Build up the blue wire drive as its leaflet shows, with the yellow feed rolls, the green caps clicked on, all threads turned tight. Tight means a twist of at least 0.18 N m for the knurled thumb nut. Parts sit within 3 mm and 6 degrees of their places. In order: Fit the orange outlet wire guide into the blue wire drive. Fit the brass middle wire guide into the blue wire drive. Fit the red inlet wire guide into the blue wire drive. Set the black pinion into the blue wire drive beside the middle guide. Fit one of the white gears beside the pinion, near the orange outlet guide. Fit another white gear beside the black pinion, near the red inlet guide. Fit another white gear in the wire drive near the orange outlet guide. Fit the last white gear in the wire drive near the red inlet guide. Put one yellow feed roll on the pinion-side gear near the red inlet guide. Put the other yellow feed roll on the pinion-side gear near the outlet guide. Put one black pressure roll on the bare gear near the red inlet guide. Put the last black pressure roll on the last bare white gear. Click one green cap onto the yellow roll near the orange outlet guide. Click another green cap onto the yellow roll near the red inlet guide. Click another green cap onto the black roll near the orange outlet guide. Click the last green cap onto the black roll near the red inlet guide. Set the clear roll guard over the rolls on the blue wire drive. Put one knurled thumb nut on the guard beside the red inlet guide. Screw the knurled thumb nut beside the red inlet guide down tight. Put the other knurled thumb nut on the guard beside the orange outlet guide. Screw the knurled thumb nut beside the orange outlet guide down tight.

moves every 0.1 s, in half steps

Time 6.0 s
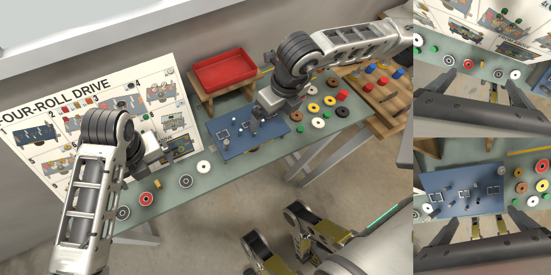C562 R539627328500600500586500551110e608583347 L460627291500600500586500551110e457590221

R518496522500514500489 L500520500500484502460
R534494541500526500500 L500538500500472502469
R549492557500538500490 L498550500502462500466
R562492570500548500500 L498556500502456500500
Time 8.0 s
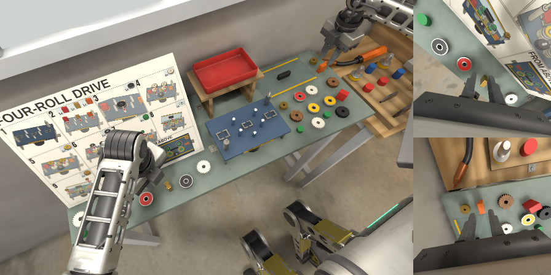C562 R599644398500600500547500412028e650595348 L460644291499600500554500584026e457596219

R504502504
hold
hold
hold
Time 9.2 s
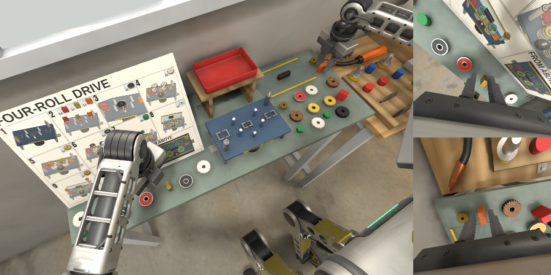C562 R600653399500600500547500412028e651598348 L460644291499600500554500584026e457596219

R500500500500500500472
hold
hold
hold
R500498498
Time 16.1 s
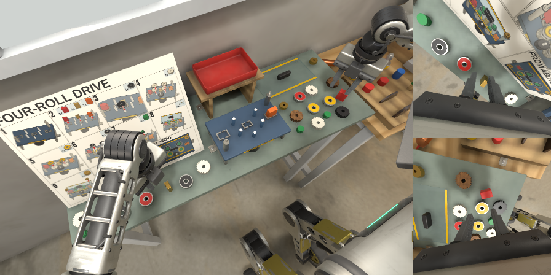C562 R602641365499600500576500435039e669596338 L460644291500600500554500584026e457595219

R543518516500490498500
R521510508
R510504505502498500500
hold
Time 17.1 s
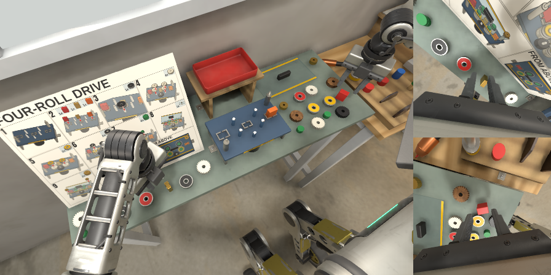C562 R609644367500600500579500439042e673597335 L461644291499600500556500583026e457595219

L518510500500518500500
L518510500500518500500
L518512500500518500500
L518514500500516500500
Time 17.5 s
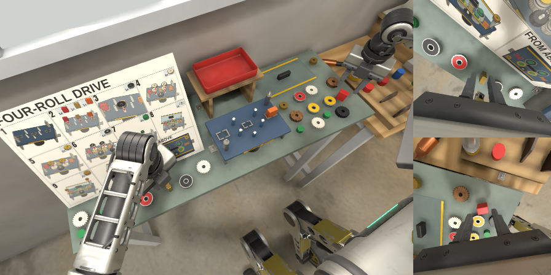C562 R609644367500600500579500439042e673597335 L465647291499600500567501574026e457596220

L512524499500510498500
L504534500
L498526500
L498512500500500500474
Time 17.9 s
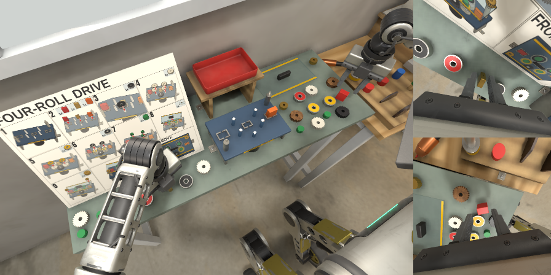C562 R609644367500600500579500439042e673597335 L466652291500600500570500571026e457598220

L500504500
hold
hold
L500500500
L502492500
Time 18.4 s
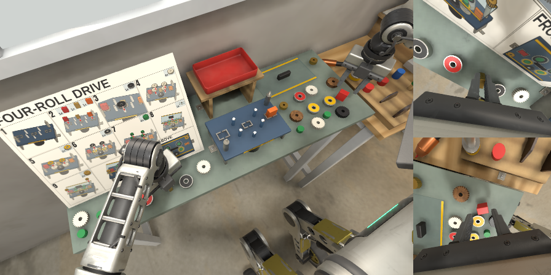C562 R609644367500600500579500439042e673597335 L466653291500600500570500571011e457598219

L506480503500496500500
L519460514500488500500
L534446525500480500500
L553440537500472500500e505468551
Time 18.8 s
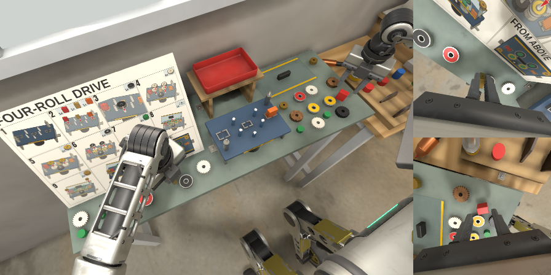C562 R609644367500600500579500439042e673597335 L470645294500600500564500577011e457596223

L566438546500462500500
L574438551500458500500
L575440553500456500500
L575440553502454500500
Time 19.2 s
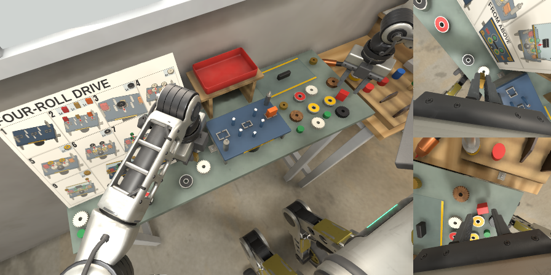C562 R609644367500600500579500439042e673597335 L485632305500600500538500593011e460588238

L575442553502454500500e533456573
L577450555500454500500e540456572
L579464557500452500500
L583486560502452498500
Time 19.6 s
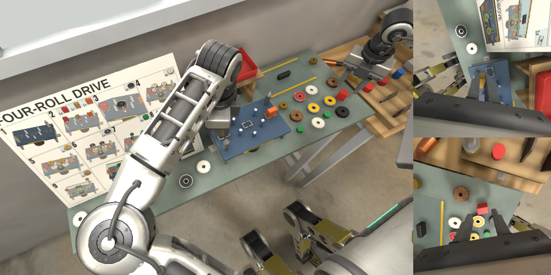C562 R609644367500600500579500439042e673597335 L505621318499600499498501600011e468579255

L585506560502452498500
L579526555502452500500
L570542551502456500500
L553552539502468500500e534510541
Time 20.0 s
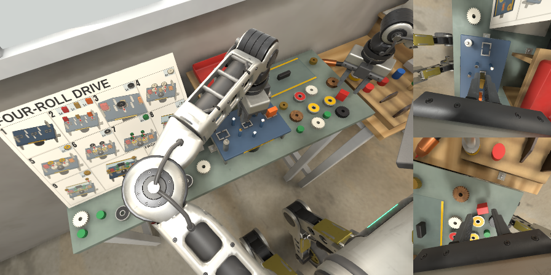C562 R609644367500600500579500439042e673597335 L520626329499600500468500595011e479579270

L534552525502480500500
L517538514502488498500
L506524505
L500512500500500500500
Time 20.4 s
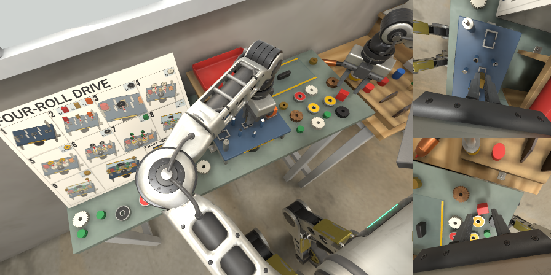C562 R609644367500600500579500439042e673597335 L525634333500600501458499591011e482581274

L500504500
hold
L500500500
hold
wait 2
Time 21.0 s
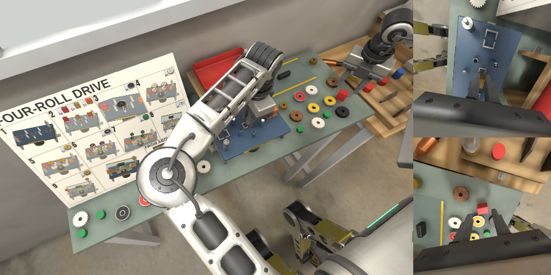C562 R609644367500600500579500439042e673597335 L525635333500600500459499591011e482582274

R502514500500502500500 L494500495500498500500
R502528498500504500500 L491502493
R502536498 L492504495
R500536500 L498504498
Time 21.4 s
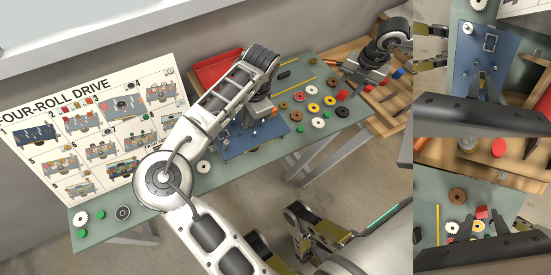C562 R609650367500600500578500438042e674598335 L523636332500600500458499591011e481582273

R500526500 L500504500
R500512500500500500460 L500504500
R500504500500500500460
R500502500500500500460 L498502498
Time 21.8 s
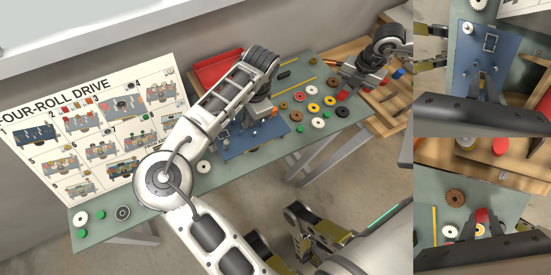C562 R609653367500600500578500438027e674599335 L523636332499600501458499591011e481582273

L496504500
L498504502
L500504504
L502504504
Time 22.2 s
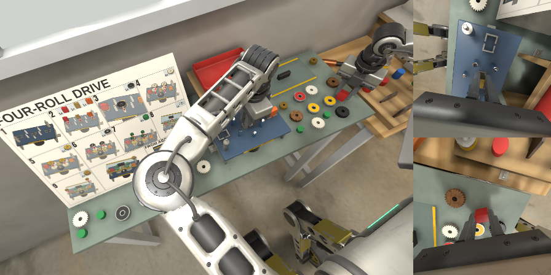C562 R609653367500600500578500438027e674599335 L523636332500600500458500591011e481582273

L502506502
L500510500
L500512498
L500516498
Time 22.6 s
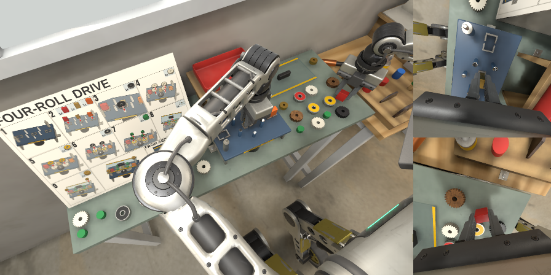C562 R609653367500600500578500438027e674599335 L523636332499600501458499591011e481582273

hold
hold
L500506498
L500498498
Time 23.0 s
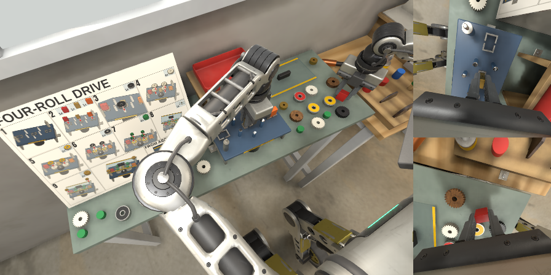C562 R609653367500600500578500438027e674599335 L523636332499600501458499591011e481583273

L502496498
L504498500
hold
L500504502
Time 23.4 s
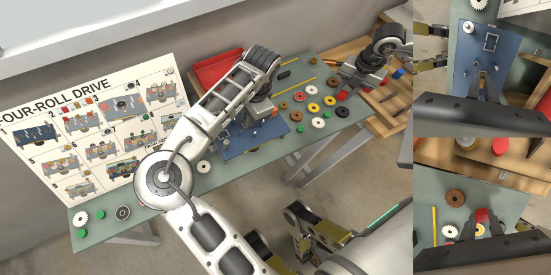C562 R609653367500600500578500438027e674599335 L524636332499600500458499591011e481582273

L498504500
hold
L496502500
L496502502
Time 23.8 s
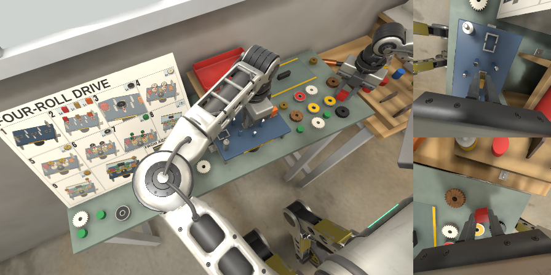C562 R609653367500600500578500438027e674599335 L523636332500600501458499591011e481583273

L500504502
L504504502
L504506500
L500508500
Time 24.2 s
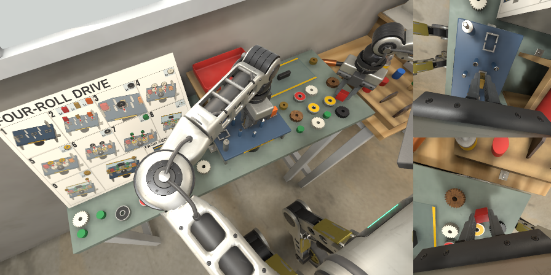C562 R609653367500600500578500438027e674599335 L524637332499600500458499591011e481583274

L498508500
L500506500
L500504500
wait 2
L500504500500500500511
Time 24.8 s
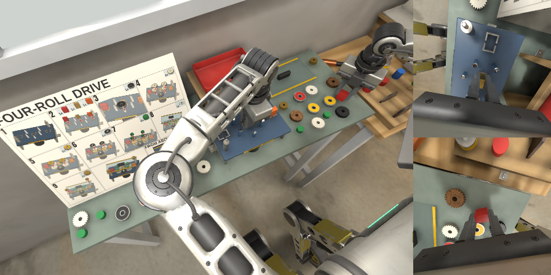C562 R609653367500600500578500438027e674599335 L523638332500600501458499591011e481584273

hold
L500502500
hold
R500496500 L500494500
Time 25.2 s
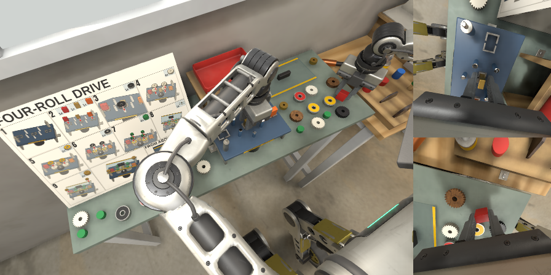C562 R609653367500600500578500438027e674599335 L523638332500600501458499591022e481584273

R500486500 L500486500
R494468497500498500500 L496472498500502500500
R483454492500496500500 L487458491500506500500
R461448484500488500500 L470454477500512500505e482476472
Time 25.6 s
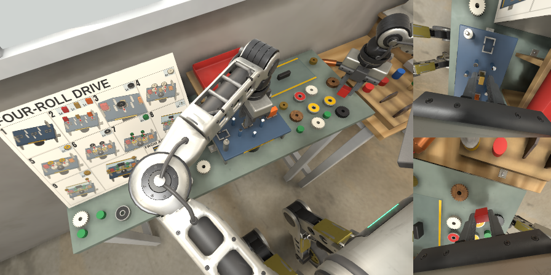C562 R606645366500600500580501440027e673598336 L521631330500600501461499592025e480581272

R436454474498480500500e455478530 L449454463500520500500e468476455
R417460466500474500500 L432464452498526500506
R407462461500472500500 L421480445498530500500
R403466459500470500500 L417504442498532500505
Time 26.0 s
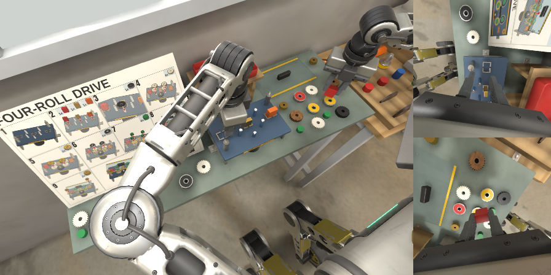C562 R588636358500600500590500457027e660593343 L506625320500600501481499598038e471579260

R403466461500470500500 L419524442500532500500
R403466461500470500500 L421542445500532500505
R403466461500470500500e408472520 L423552447498532502500
R403466461500470500500e405468511 L423558447498530502505
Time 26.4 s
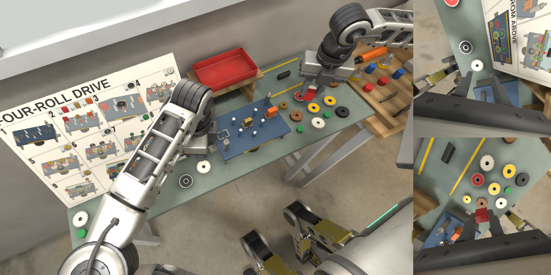C562 R567629350501600500598499479027e640588350 L489634307500600500505500600048e461586243

R403468461500470502500 L425560447500530500500
R401474459500470502500 L428558449500528500504e482528430
R401484459500470500500 L434552454498526500500e488520435
R399490459500470500500 L449540463498520500500
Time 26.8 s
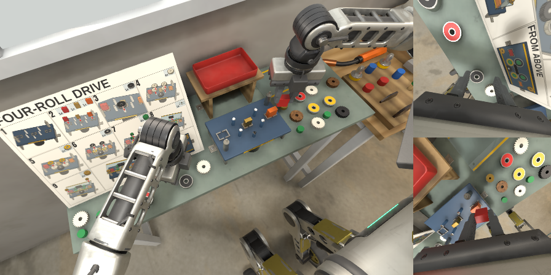C562 R545624340501600500600499502027e618583349 L474646297500600500525500597052e457593228

R399496459500468502500 L466526477500514502500
R399500459500468502500 L483512488
R399500459500468502500 L492506495500502500500
R401506461500470502500
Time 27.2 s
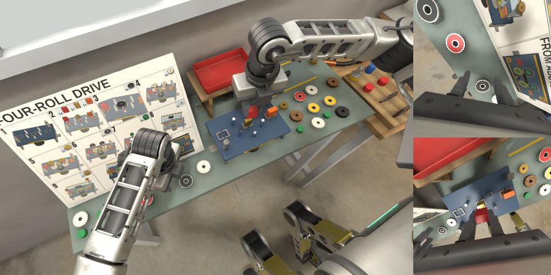C562 R525623332500600499597500523027e595582342 L470649294500600500530500596052e457595223

R405516463502472500500
R423532469502476500500 L500500500
R444548477500482502500
R467548489500490502500
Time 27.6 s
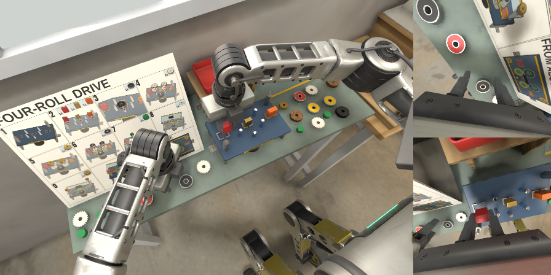C562 R508631325501600500591500541027e579585333 L470649294500600500529500596052e457595223

R486532497
R496516500
R500508500
hold
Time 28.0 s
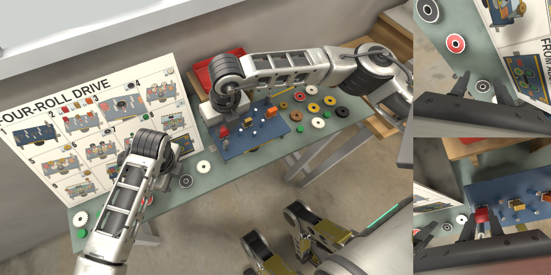C562 R507635324500600500591500541027e578588332 L470649294500600500529500596052e457595223

hold
R500500502
hold
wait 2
R500504500500498500500
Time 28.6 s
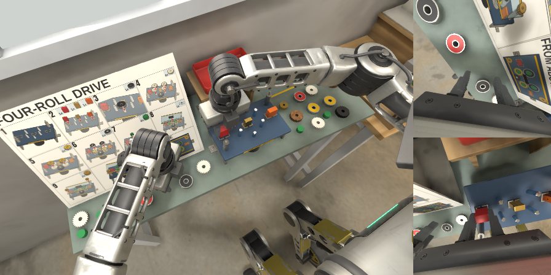C562 R507635325500600500591500541027e578588332 L470649294500600500529500596052e457595223

R498506500
R498506500
R500506500
R500504500
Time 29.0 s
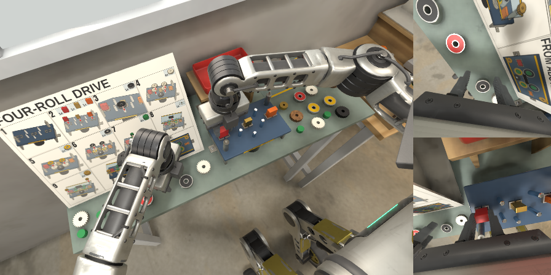C562 R506636325500600500591500542027e578588332 L470649294500600500529500596052e457595223

R500502502
L500500500
R502502502
R504504500
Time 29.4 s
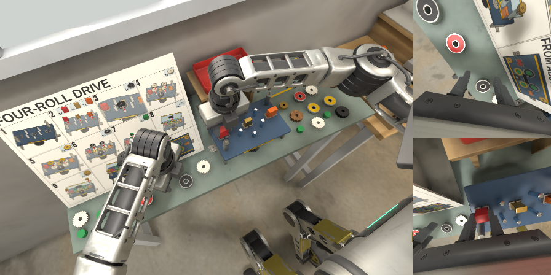C562 R506636325500600500591500542027e578588332 L470649294500600500529500596052e457595223

R504504498
R502506498
R500508500
R500512500
